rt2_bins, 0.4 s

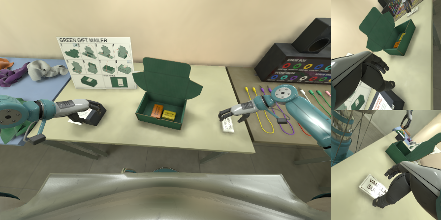R 400 -339 55, 0 0 -100, 13 99 0, 78, tips 15 0 124, 21 93 125, 4 93 125. L 365 315 151, 13 0 -99, -71 70 -9, 37, tips 15 -21 124, 21 -73 125, 4 -73 125. Base. Head 0 57. Camera 132 0 566, 54 0 -84, 0 -100 0

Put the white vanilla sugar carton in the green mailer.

0 128 128 103 128 128 130 49 128 128 128 128 128 128 128 128 128 128 128 128 128 128 128 156 128 128 128 128 128 128 128 128 128 128 128 128 128 128
